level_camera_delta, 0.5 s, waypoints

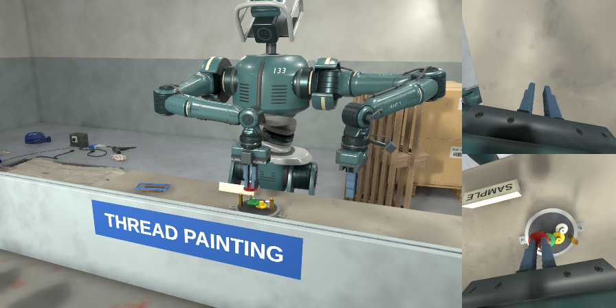R 59 412 1072, 0 100 0, 93 1 -38, 11. L 325 382 933, 1 100 0, -53 1 -85, 18. Base. Camera 492, 0 28 96, 100 0 0

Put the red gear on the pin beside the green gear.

R503529500500500500489 L500500500 B500500500
